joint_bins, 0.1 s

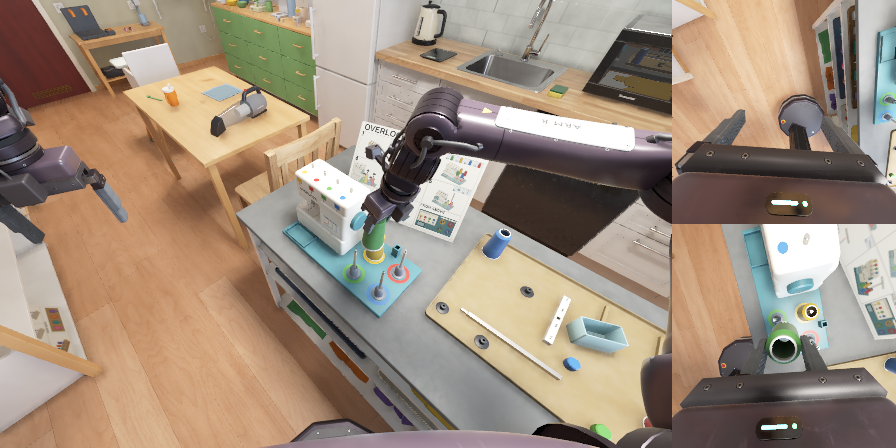R joints 100 42 -100 102 -72 0 -62, 536 -141 267, 22 14 -97, 53 -85 0, 46. L joints -24 138 20 97 -74 42 138, 466 384 397, -4 0 -100, 29 -96 -1, 110. Torso joints 820. Base. Head -6 48. Camera 135 -7 729, 66 -6 -75, -10 -100 0

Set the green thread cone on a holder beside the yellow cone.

124 118 126 118 132 129 118 83 128 128 128 128 128 128 128 255 128 128 128 128 128 128
